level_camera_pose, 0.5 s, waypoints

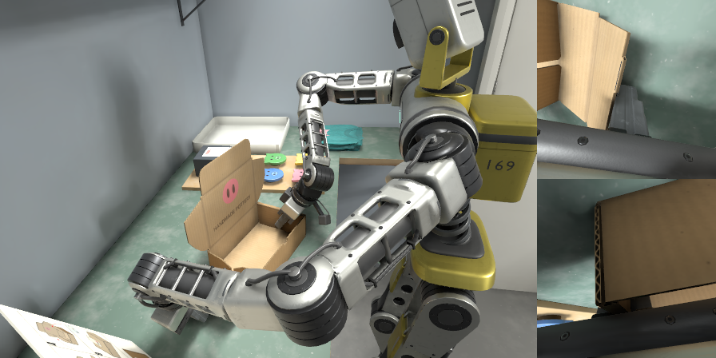R -3 616 824, -48 83 27, -50 0 -87, 9. L -182 614 510, 20 92 35, -45 40 -80, 0. Base. Camera 643, -3 50 87, 100 6 0
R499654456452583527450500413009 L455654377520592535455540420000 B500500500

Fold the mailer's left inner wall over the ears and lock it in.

R499656456452583527451500413007 L460636387520591535455541420014
